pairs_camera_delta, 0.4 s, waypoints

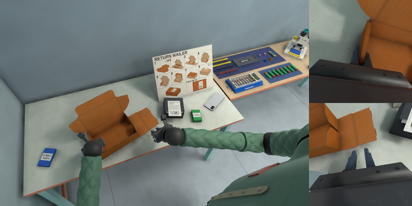R 5 155 1068, -41 2 91, 82 -42 38, 24. L -329 229 1058, -27 10 96, 82 -49 28, 9. Base. Camera 1007, 4 -62 -78

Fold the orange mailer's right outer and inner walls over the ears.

R: position x=+10 y=-3 z=+68 rotation rx=-0.4 ry=+0.5 rz=+0.9 | L: position x=+0 y=+1 z=+2 rotation rx=+1.4 ry=+0.3 rz=-0.2 grip=-9 | base forward=+0 left=+0 turn_left=+0.0
